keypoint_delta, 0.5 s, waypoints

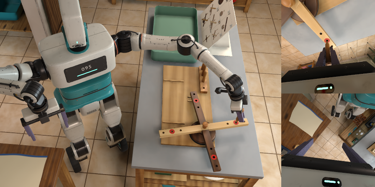R -362 1061 629, 0 100 0, 89 0 46, 128. L 524 1246 818, 37 92 -12, 31 0 95, 17. Base. Camera 2225, 1 79 61, 100 -1 0

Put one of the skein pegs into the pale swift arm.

L500511501494500484504500516 B500500500
